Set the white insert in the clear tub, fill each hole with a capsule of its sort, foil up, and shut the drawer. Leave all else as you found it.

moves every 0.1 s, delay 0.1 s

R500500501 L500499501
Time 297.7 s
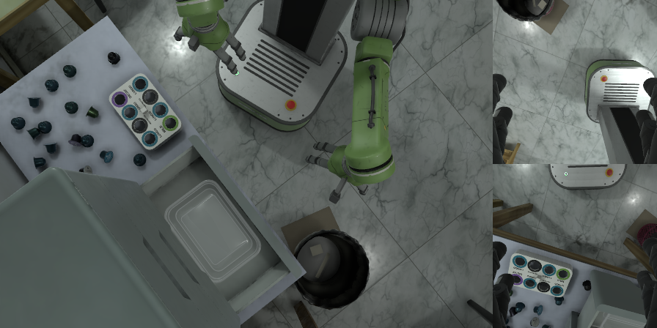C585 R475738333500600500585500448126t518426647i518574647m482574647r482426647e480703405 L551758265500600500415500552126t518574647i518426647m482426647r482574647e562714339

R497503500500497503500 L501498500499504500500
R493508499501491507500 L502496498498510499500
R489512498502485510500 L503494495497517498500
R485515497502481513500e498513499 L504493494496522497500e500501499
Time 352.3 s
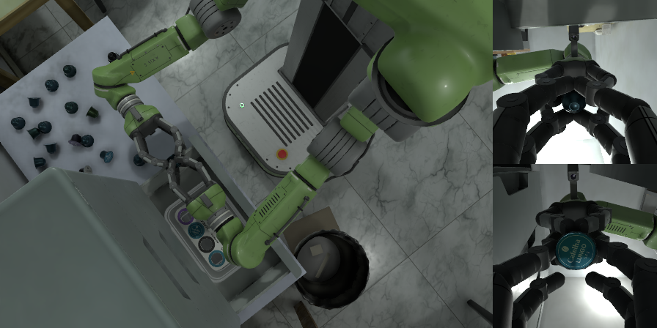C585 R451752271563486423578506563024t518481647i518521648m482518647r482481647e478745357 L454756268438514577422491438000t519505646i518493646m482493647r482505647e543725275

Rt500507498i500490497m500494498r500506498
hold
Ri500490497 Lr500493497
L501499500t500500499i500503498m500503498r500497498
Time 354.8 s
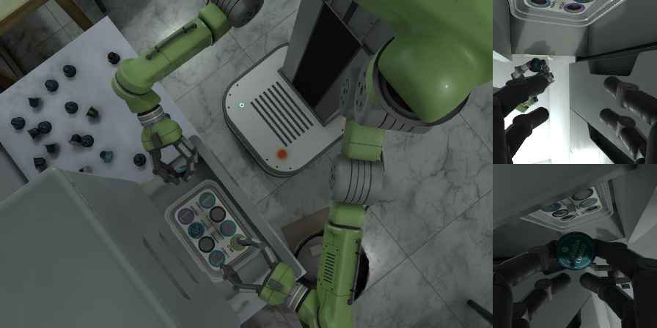C585 R456763262536549420593479529023t518481647i518520647m482512645r482487645e490743363 L489755214419530550446497416054t519535647i518466647m482465647r482535647e551719256

R506506491517507502500 L530499479499494496500
R506506490517508502500 L520499486500496497500
R506507490517508502500 L509499494500498498500
R506507491517507502500
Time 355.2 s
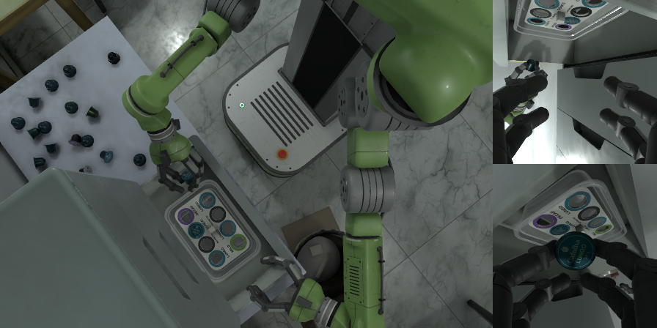C585 R459767257524571434597477510023t518481647i518520647m482512645r482488645e488741359 L504755202416535541456500410054t519535647i518466647m482465647r482535647e555716252

R506506490517507502500
R507507490517507501500
R506507490517507501500
R506507490517507502500
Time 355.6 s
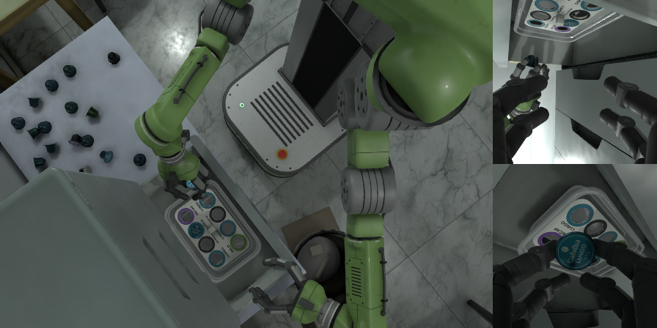C585 R461771253515587453598479494023t518481647i518520647m482512645r482488645e485737349 L505755202416536540457500410054t519535647i518466647m482465647r482535647e555716252

R506507490517508502500
R506506490517508502500
R506506490517507502500
R506507489517507502500
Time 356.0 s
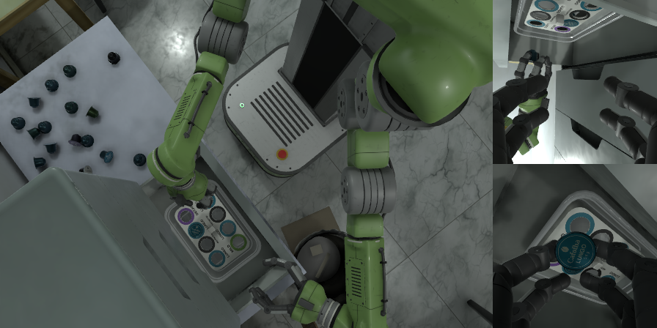C585 R464775248508597476596486478023t518481647i518520647m482512645r482488645e482732335 L505755202416536540457500410054t519535647i518466647m482465647r482535647e555716252

R506508489516507501500
R505507490515507501500
R504505493512505502500
R504503496508503501500
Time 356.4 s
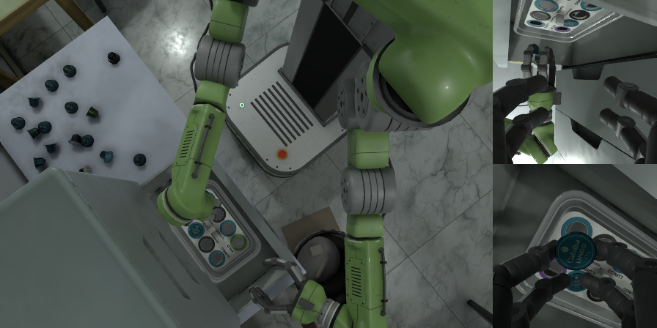C585 R466778244504600500594496465023t518481647i518520647m482512645r482488645e481723318 L505755202416536540457500410054t519535647i518466647m482465647r482535647e555716252

R502501500504502500500
hold
hold
hold
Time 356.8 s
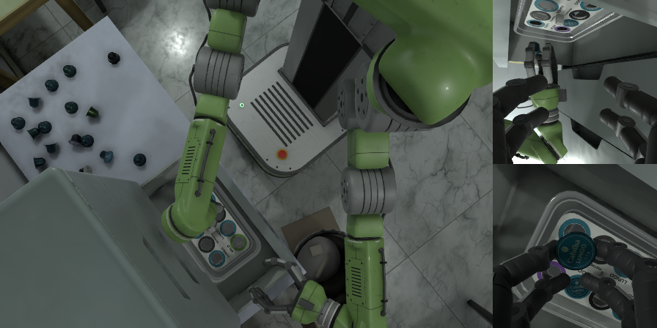C585 R467779242503600508592500462023t518481647i518520647m482512645r482488645e481719313 L505755202416536540457500410054t519535647i518466647m482465647r482535647e555716252

R500504501
R500510501
R500516502
R500519502
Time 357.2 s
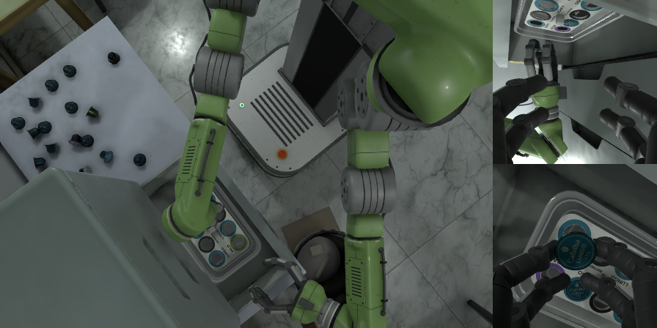C585 R467782243504600508592500462023t518481647i518520647m482512645r482488645e481720313 L505755202416536540457500410054t519535647i518466647m482465647r482535647e555716252

R499518502
R500514502
R500509502
R500505501t500504499i500493498
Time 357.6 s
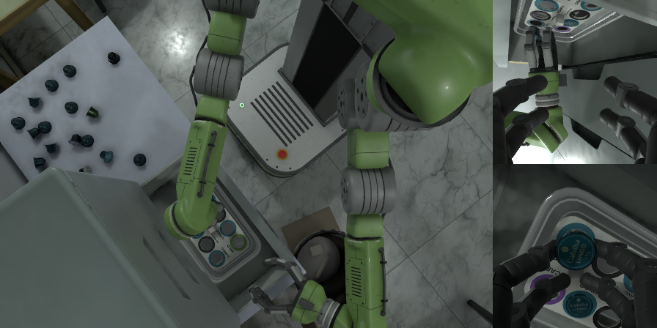C585 R466790243504600508592500462023t518481647i518520647m482512645r482488645e481722313 L504755202416536540457500410054t519535647i518466647m482465647r482535647e555716252

R500502501t500501500i500498500
Rt500499500i500501500m500501500r500499500
Rt500499500i500501500m500502500r500498500
Rt500498499i500502499m500503500r500497500
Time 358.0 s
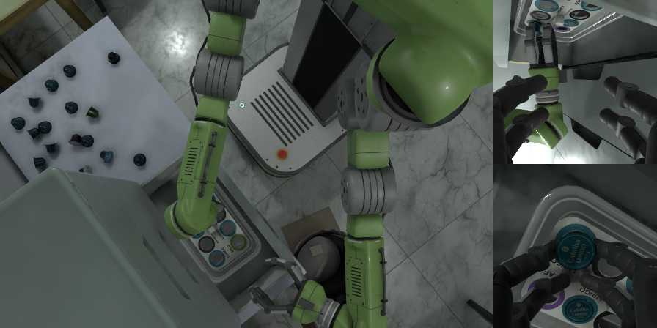C585 R466791243504600508592500462024t518481647i518521648m482512645r482488645e481723313 L505755202416536540457500410054t519535647i518466647m482465647r482535647e555716252

Rt500498499i500502499m500503500r500497500
Rt500495500i500505500m500508501r500492501
Rt500492500i500507500m500512501r500488501
Rt500494500m500511501r500489501
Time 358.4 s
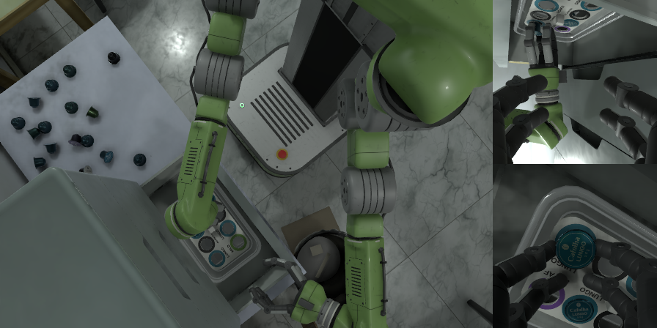C585 R466791243504600508592500462029t518478646i518523647m482515645r482484645e481723313 L505755202416536540457500410054t519535647i518466647m482465647r482535647e555716252

Rt500497500i500503499r500493501
R500498501m500504501r500496501
R500493501
R500485502t500502500i500498500m500500501r500501500
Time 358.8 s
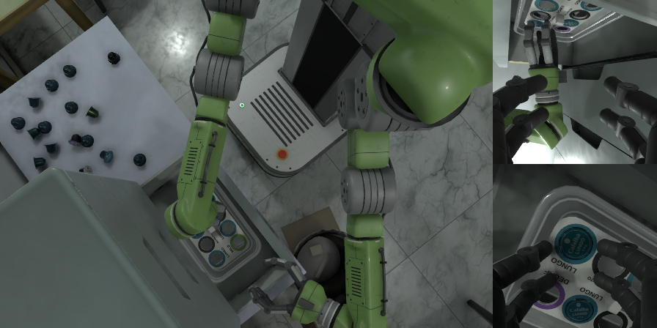C585 R466791243504600508592500462041t518471646i518529647m482527646r482473646e481723313 L505755202416536540457500410054t519535647i518466647m482465647r482535647e555716252

R498474504500501501500t500503499i500495499m500495499r500506499
R494465506499501501500t500501500i500499500m500499500r500501500
R485463514498503502500e497497513
R476465523497505503500i500501501e495503518
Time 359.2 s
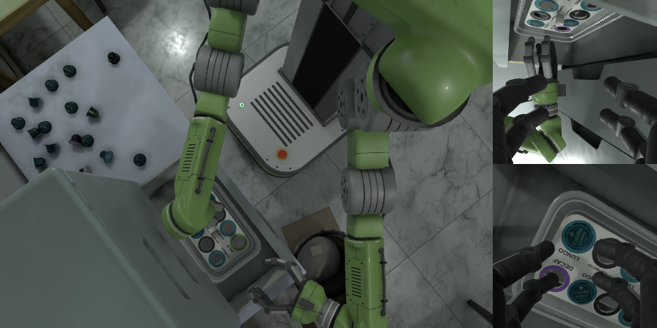C585 R465780244502600507592500461037t518474646i518526646m482526646r482475646e481720315 L505755202416536540457500410054t519535647i518466647m482465647r482535647e555716252

R471467528496505504500e495501523 Le500501499
R468467529496506505500
R467467530496506505500
R467468530496506505500 L501499501
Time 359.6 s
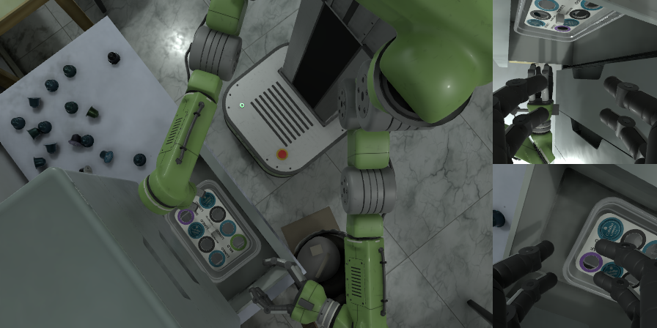C585 R453765254497600500589503454038t518473646i518527647m482527647r482473647e479721325 L504755202416536540457500410054t519535647i518466647m482465647r482535647e555716252

R467467530495506505500
R468468530496506504500
R469474529497507504500
R470483528498509502500
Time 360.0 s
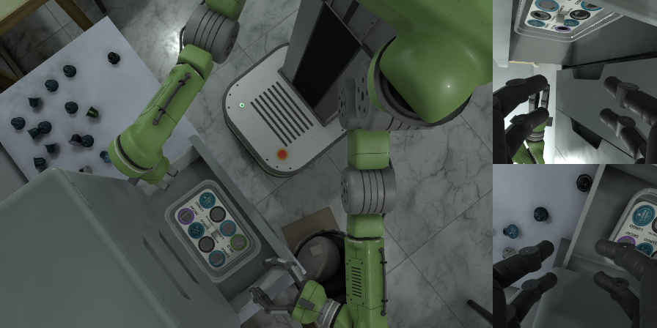C585 R438751266490599493584505446038t518473646i518527647m482527647r482473647e477719334 L505755202416536540457500410054t519535647i518466647m482465647r482535647e555716252

R474502527500512499500
R478519525502514496500
R479529523503515494500
R480533523503516493500
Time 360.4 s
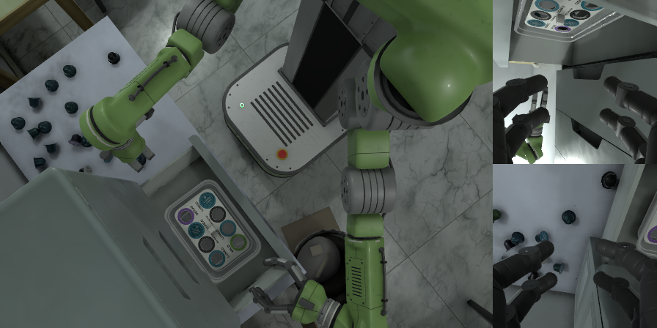C585 R426751277490599494573503432038t518473646i518527647m482527647r482473647e474718339 L505755202416536540457500410054t519535647i518466647m482465647r482535647e555716252

R481534523503517493500
R481535523503517492500
R481534523503516492500
R481534524503516493500
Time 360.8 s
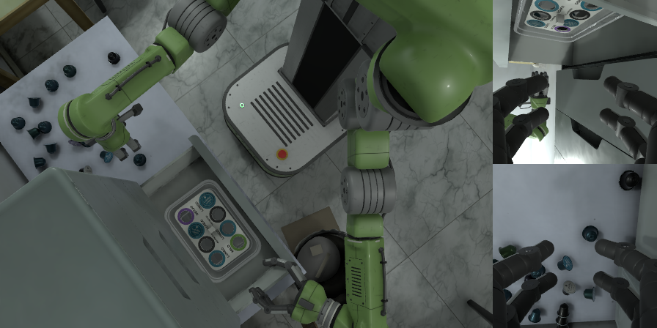C585 R419765286500600500557500418038t518473646i518527647m482527647r482473647e469721341 L505755202416536540457500410054t519535647i518466647m482465647r482535647e555716252

R481534523503517494500
R480532521503516494500
R474526514503512495500
R467520504502509496500e467490488
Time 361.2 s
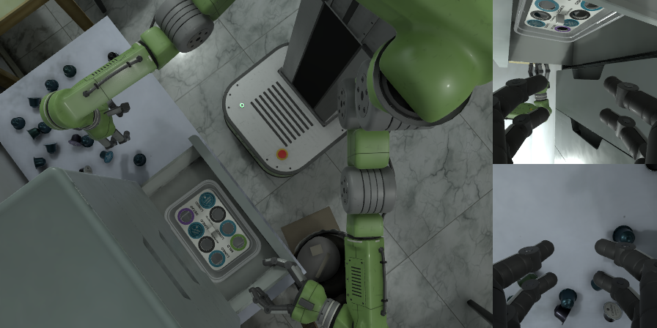C585 R409782296514599504531499405038t518473646i518527647m482527647r482473647e462723341 L505755202416536540457500410054t519535647i518466647m482465647r482535647e555716252

R461513493e461482482
R458507485
R465502486 Le500496499
R476499490
